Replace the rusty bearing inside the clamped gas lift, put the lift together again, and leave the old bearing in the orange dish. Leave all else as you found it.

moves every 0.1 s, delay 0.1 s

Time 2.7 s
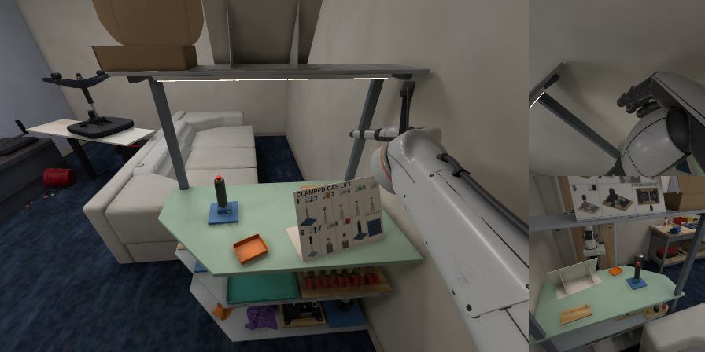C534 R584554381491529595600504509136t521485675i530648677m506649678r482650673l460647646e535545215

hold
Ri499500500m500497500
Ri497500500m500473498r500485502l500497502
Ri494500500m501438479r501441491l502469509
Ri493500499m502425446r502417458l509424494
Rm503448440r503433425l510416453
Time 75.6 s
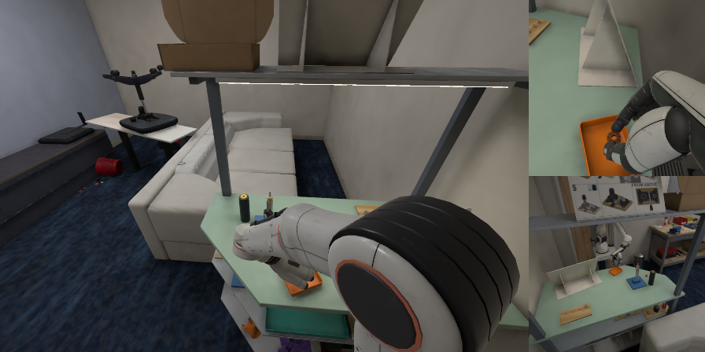C534 R532668354511592537596500472004t520553676i521592678m509564589r486561579l469559572e532539272

hold
hold
R501499500499500500500
hold
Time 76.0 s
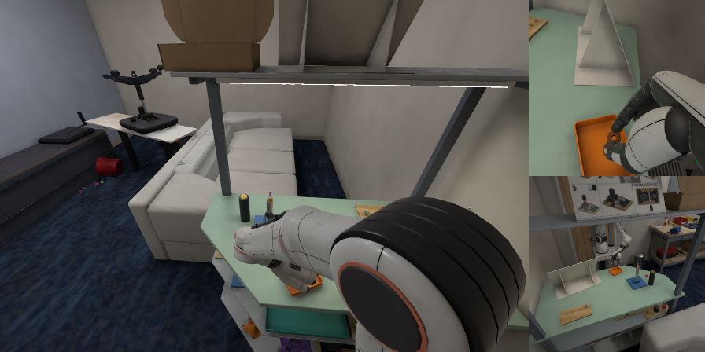C534 R533669352511592537596500472004t520553676i521592678m509564589r486561579l469559572e532539272

hold
R503507504
R505516509
R506524512
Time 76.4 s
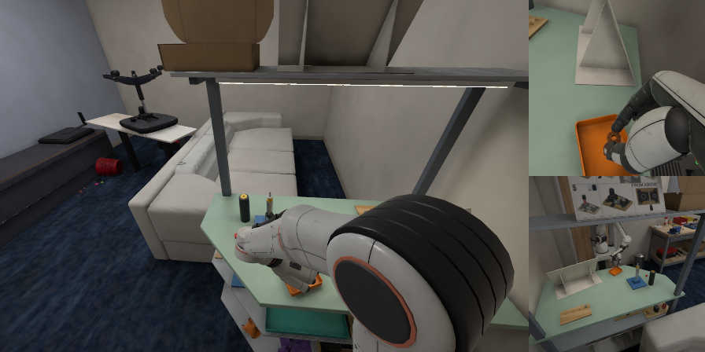C534 R533671354511593536596500472004t520553676i521592678m509564589r486561579l469559572e532539273

R506526511
R504522506
R502516502
R501508500
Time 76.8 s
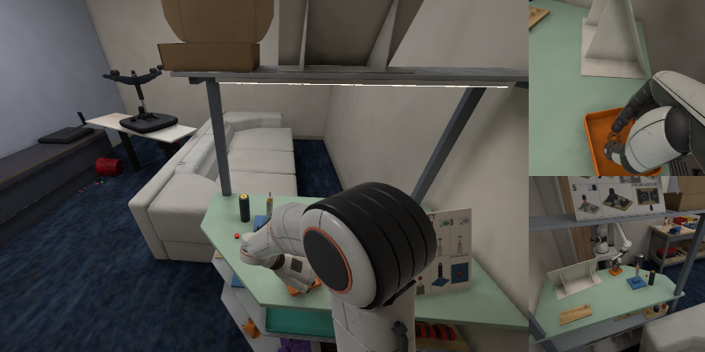C534 R535681357511593536596500472004t520553676i521592678m509564589r486561579l469559572e527543283

hold
hold
Rt501506498i501493498
R502499499t500502499i500498499
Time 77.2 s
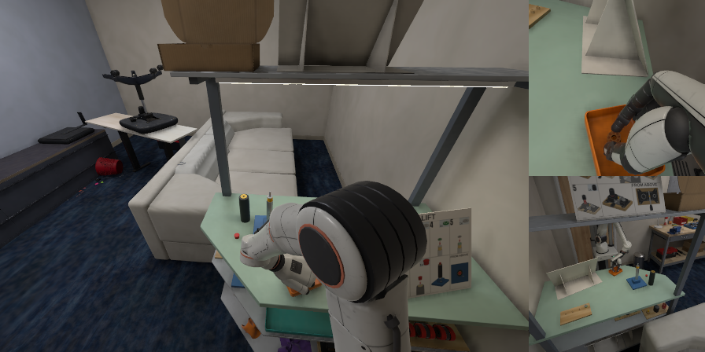C534 R535683358511593536596500472004t520553676i521592678m509564589r486561579l469559572e527544284

Rt500499500i500501500
Rt500499500i500501500
Rt500498500i500502500
Rt500498500i500502500
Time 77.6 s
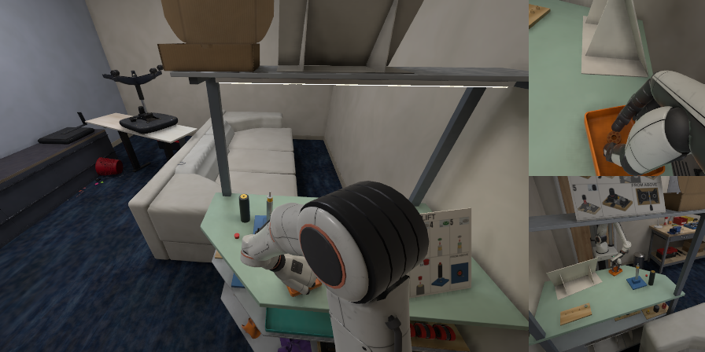C534 R535682358511593536596500472006t520551676i521593678m509564589r486561579l469559572e527544284

Rt500493500i500505500m500499502r500499502l500499502
Rt501488500i500506500m500499508
Rt501489500i500503500m500499508r500499507l500499506
R500498499t501494500i500499500m500500509r500499505l501497509
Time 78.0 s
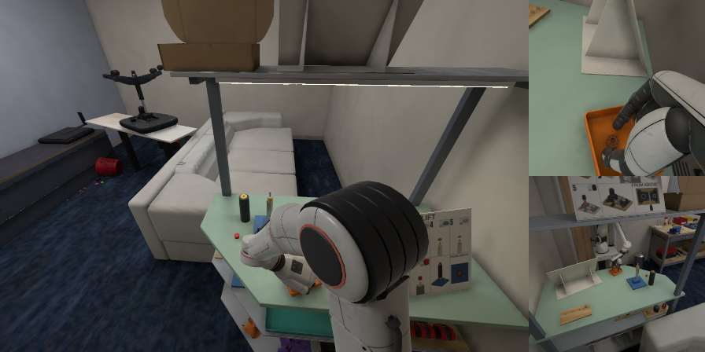C534 R535682358511593536596500472020t521540676i521600678m509563596r486559583l468558575e527544284

R500490497i500496500m500500503r500498509
R501481496500501500500i500496500m499500503l501500504
R509475503501502500500m499500503r500499506l501500503
R519475511503503499500
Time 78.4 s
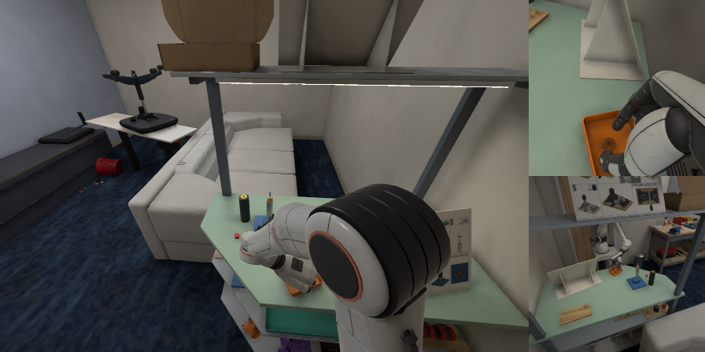C534 R537675357511592536596500470020t521538676i522596678m509562600r486557592l469556583e530541279

R531484522504504498500m500500503
R538495530505506497500m500500503
R541501533505506496500m500500503
R541501534506506496500
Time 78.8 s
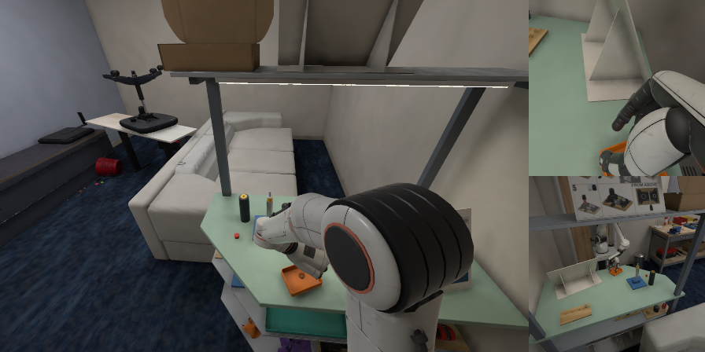C534 R552671370517590541593499464020t521538676i522596678m509562604r486557593l470556584e533542284

R541500533506506496500
R542500533506506496500m500500501
R541501533506506496500
R541501534506506496500
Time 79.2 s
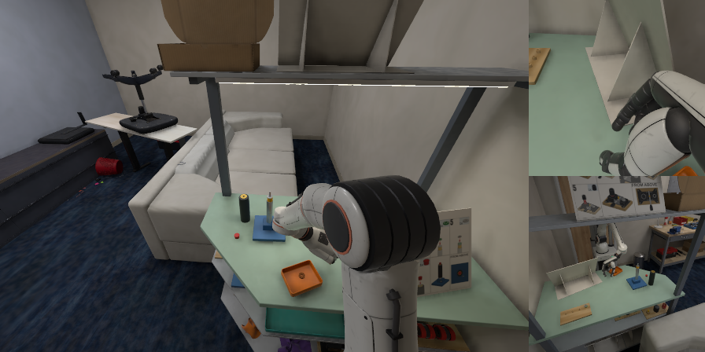C534 R567671383523586545590498456019t521538676i522596678m509561605r486557593l470556584e535545292

R541501534506506496500
R541501534507506496500
R541501534507506496500
R541501533506506496500
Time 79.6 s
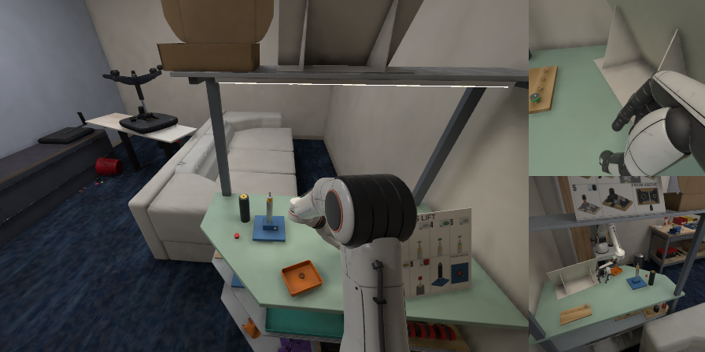C534 R585672399531581549586498448019t521538676i522596678m509561605r486557593l470556584e540552304

R541501534506506496500
R540501533506505496500
R541500533506505496500
R541501533506506496500
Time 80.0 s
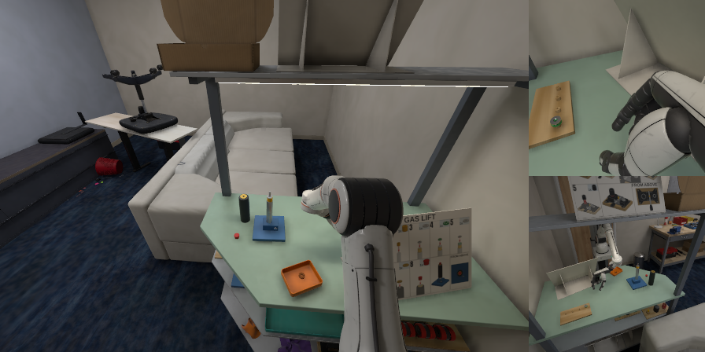C534 R603672414540576552581498441019t521538676i522596678m509561605r486557593l470556584e545561315

R537502531506505497500
R532503528505504497500
R524504520
R515506513502501499500
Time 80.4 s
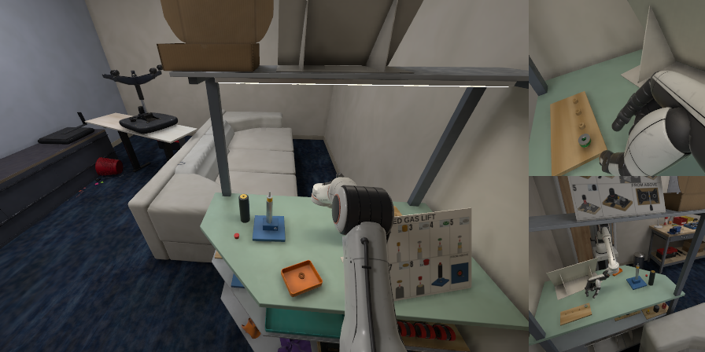C534 R618673427546571554576499435019t521538676i522596678m509561605r486557593l470556584e552573325

R507503507
hold
hold
R499500499
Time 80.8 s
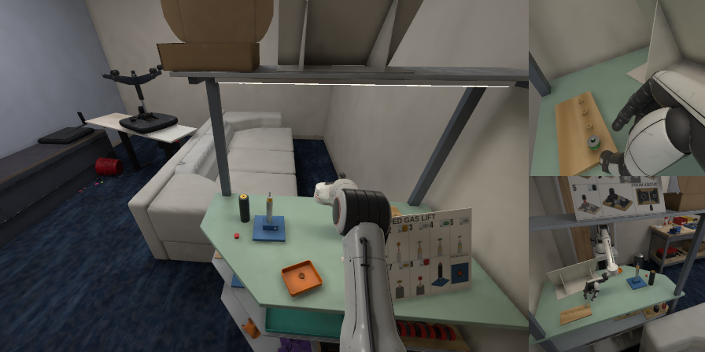C534 R621674430547570554576500435019t521538676i522596678m509561605r486557593l470556584e553578328

hold
hold
hold
R499500499
hold
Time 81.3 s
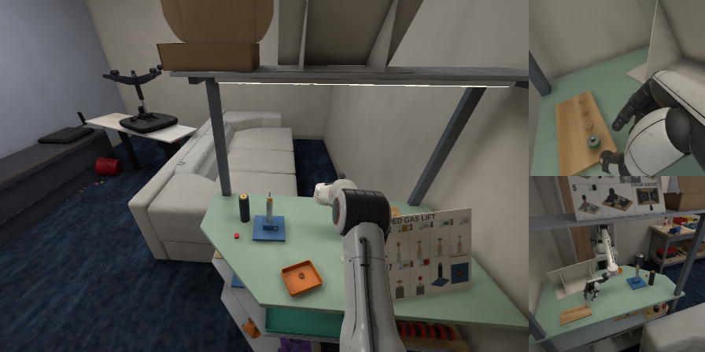C534 R621674430547570554576500435019t521538676i522596678m509561605r486557593l470556584e553578328

hold
hold
R506503503
R512507508
R517511512
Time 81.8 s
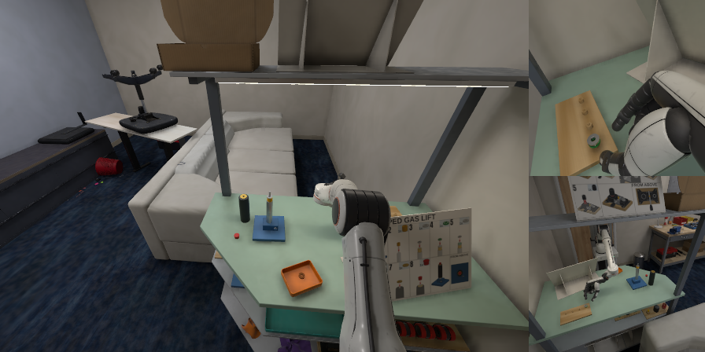C534 R622676432547570554576500435019t521538676i522596678m509561605r486557593l470556584e555581329

R519512514
R516510511
R511507508
R505502503
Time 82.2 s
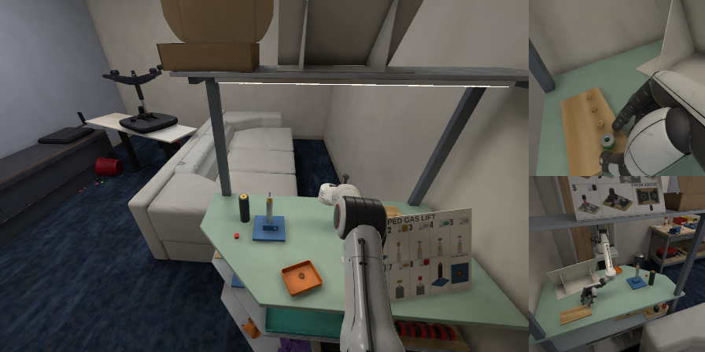C534 R629681437547570554575500434019t521538676i522596678m509561605r486557593l470556584e557588332

hold
hold
hold
hold
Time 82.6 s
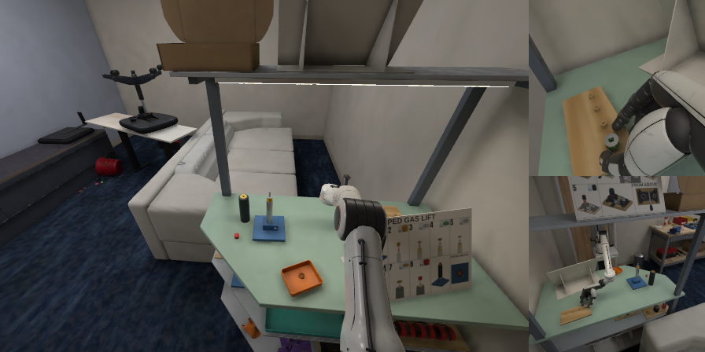C534 R630681438547570554576500435019t521538676i522596678m509561605r486557593l470556584e558589333

hold
R500499500
R500498500
hold
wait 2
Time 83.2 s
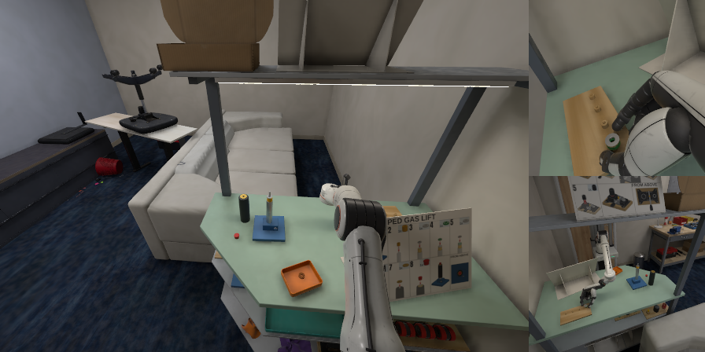C534 R630681438547570554576500435019t521538676i522596678m509561605r486557593l470556584e558589333

R500500499t500504500i500496500
R500501499
Rt500504500i500496500
Rt500503500i500495500
Rt500503500
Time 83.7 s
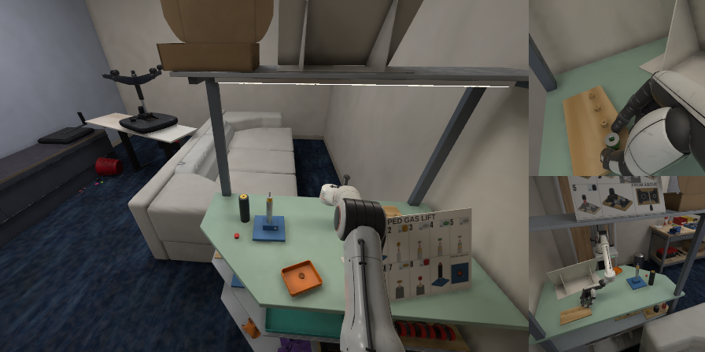C534 R630682438547570554576500435013t521542676i522592678m509561605r486557593l470556584e558590333

Rt500503500i500495500
Rt500503500i500495500
Rt500503500i500495500
Rt500502499i500497499m500500499
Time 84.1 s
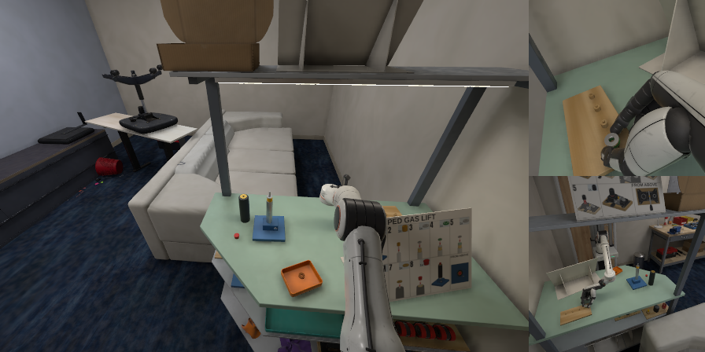C534 R630682438547570554576500435008t521544677i522587679m509562605r486557593l470556584e558589333

Rt501506498i501494497m500500496r500500496l501500497
Rm500499495l501501496
Rt501508499i501494499m500500495r500500496
R500497499t500505499i500497500m500500495r500500496l501501496
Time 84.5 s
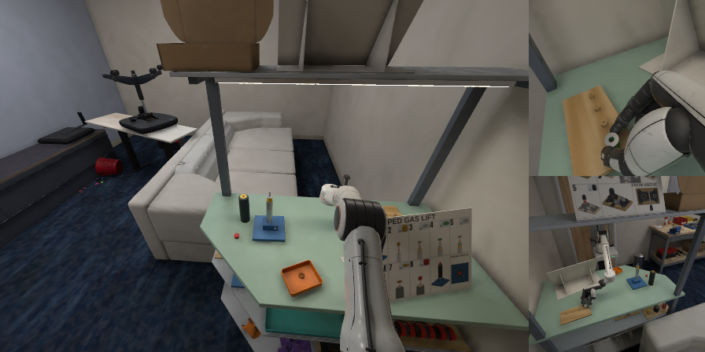C534 R630682438547570554576500435007t522545676i522585678m509561600r486557589l470557581e558589333

R499491498t500504499i500498500m500500496r500500496l500501497
R495484497i500497499m500501496r500501497l500501497
R485480495500499500500m500501498r499502499l500500499
R474481492500498500500
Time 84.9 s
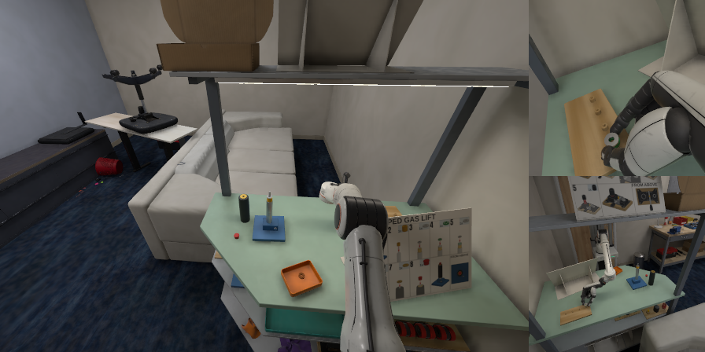C534 R628677437547570555576500435008t521545676i522586678m509563596r486558585l470558577e557587332

R463481489500498500500
R456481487500498500500
R453481486500497500500t501505499i501495499
R452481485500497500500m500500499r500501499l501500499
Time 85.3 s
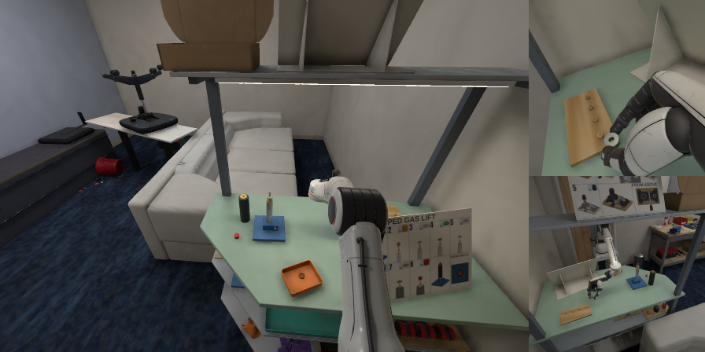C534 R609668432544569557579500439008t521545676i522586678m509563596r486559586l469557577e548573325

R452481485500497500500t501506499i501494499m500500498r500501498l501501498
R453481486499497500500t501507498i501493498m500500497r500501497
R454481486499497500500m500500497r500501497l500501498
R455481485500496500500m500500497r500501497l500501498
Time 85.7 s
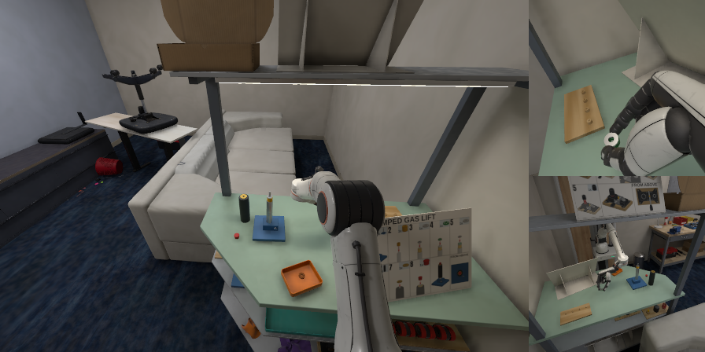C534 R591661426542569559581500442007t522546676i523585678m509563593r486560583l470558575e541565319

R454481485500496501500t500507498
R455481485499496501500
R454481485499494500500
R455480484500494500500
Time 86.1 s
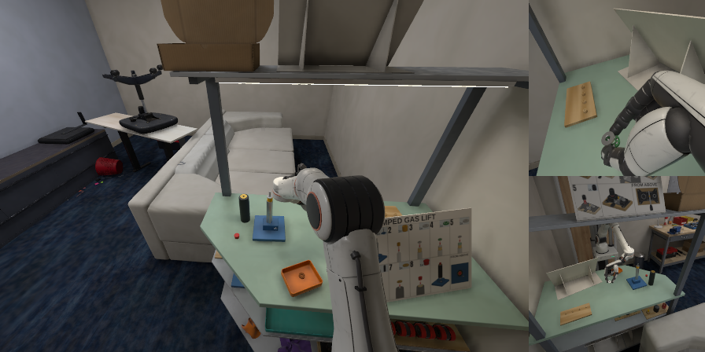C534 R568652419537569562586500449007t522546676i523585678m509563591r486560581l469559574e533556307

R455480484500494501500
R456480484499493501500
R455480484500492500500
R456480484500492500500
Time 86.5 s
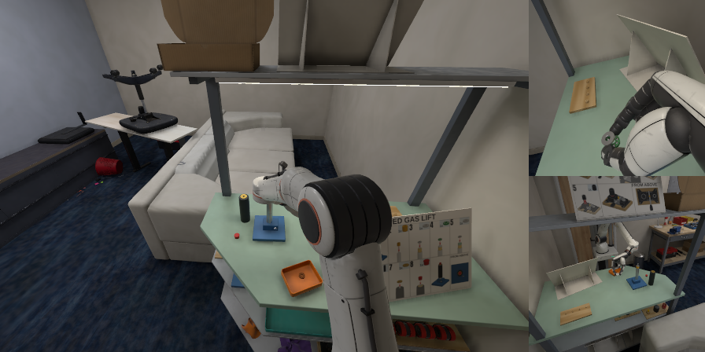C534 R551644413531569565590500457007t522546676i523585678m509563591r486560581l469559574e529551300

R455480485500493500500
R455479486500494501500
R455479486499494501500
R454478486499495500500
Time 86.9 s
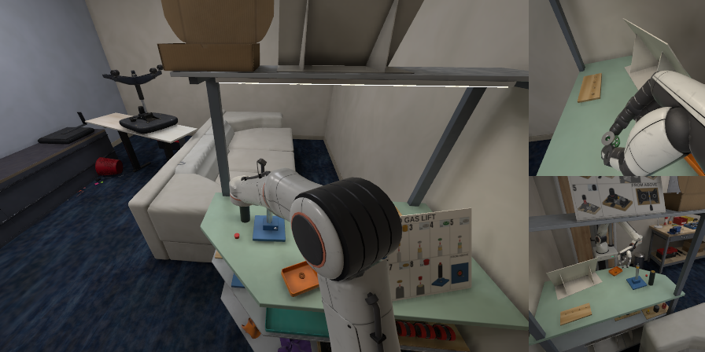C534 R531636406525569568594500466007t522546676i523585678m509563591r486560581l469559574e525547291

R455479488500496500500
R454478491
R458480492
R465484495500499500500
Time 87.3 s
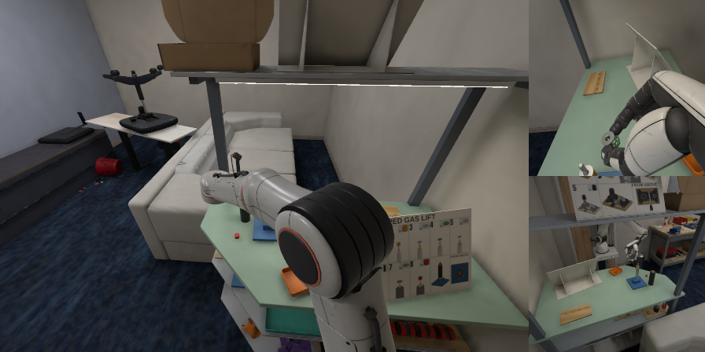C534 R508625400522569569595500470007t522546676i522585678m509563591r486560581l469559574e520546286

R479491503
R491497510
R499501509
hold
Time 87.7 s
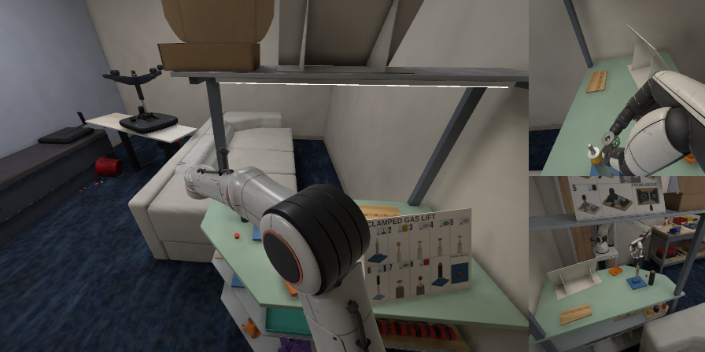C534 R502624403522570568596499470007t522546676i522585678m509563591r486560581l469559574e517548289

hold
hold
hold
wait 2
R502499498
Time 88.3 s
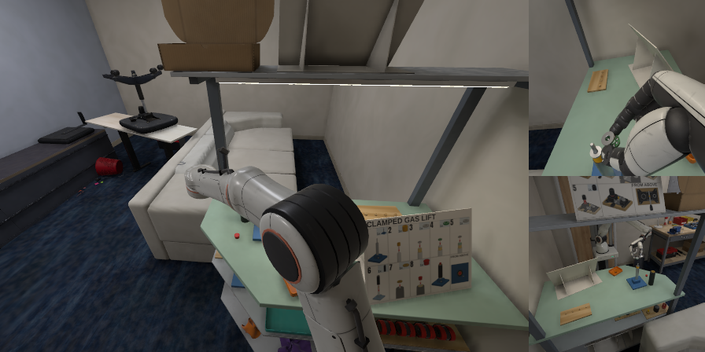C534 R502624403521569569596500471007t522546676i522585678m509563591r486560581l469559574e517548289

hold
hold
hold
R503500507
R506502515
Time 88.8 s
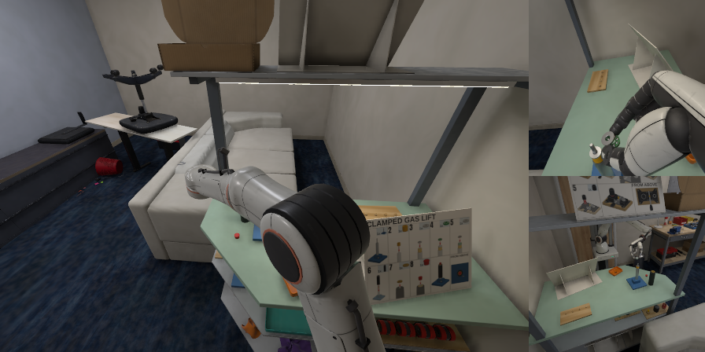C534 R502624403521569569596500471007t522546676i522585678m509563591r486560581l469559574e517548288

R509504521
R510505523
R507506518
R505506510
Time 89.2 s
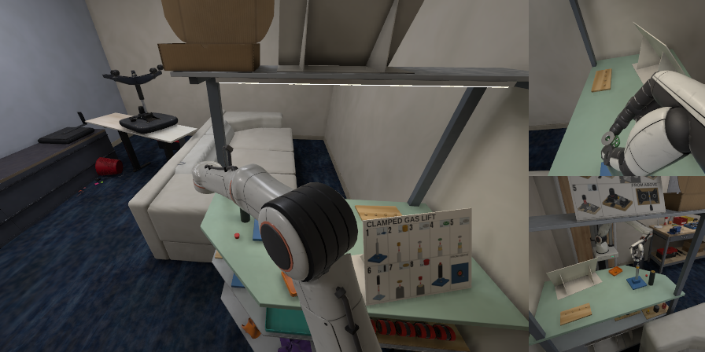C534 R506626412521570568596499471007t522546676i523585678m509563591r486560581l469559574e515552295

hold
R501499499
hold
hold
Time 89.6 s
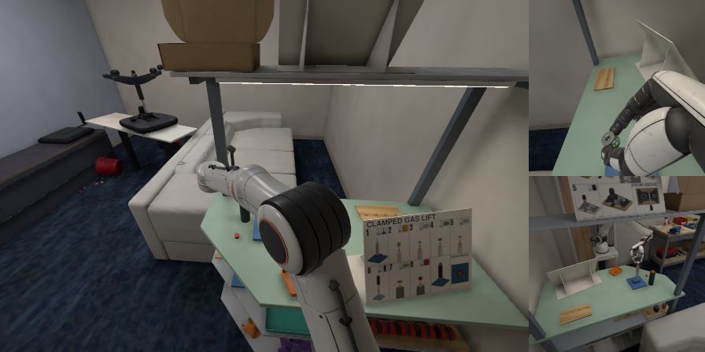C534 R506628414521569569596499471007t522546676i522585678m509563591r486560581l469559574e515553296

hold
R501500499
hold
R501502499
R501503499
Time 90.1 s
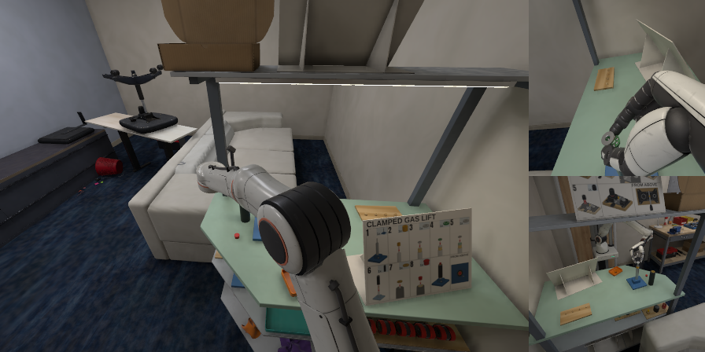C534 R506628414521569569596500471007t522546676i523585678m509563591r486560581l469559574e515553296

R501504498
R501504498
R501504499t501507499m500501499
R501498499
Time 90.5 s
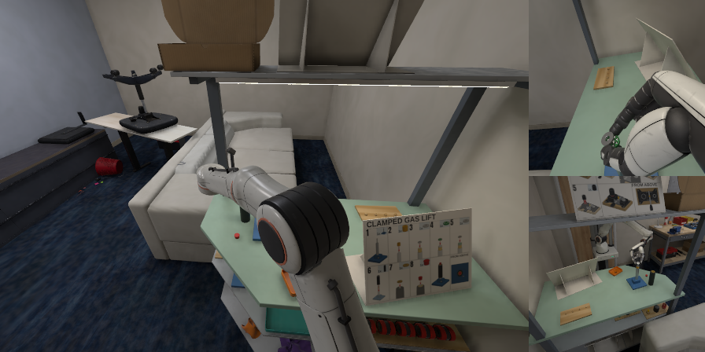C534 R506630414521569569596500471007t522545676i523585678m509563591r486560581l469559574e515553297

hold
hold
hold
hold
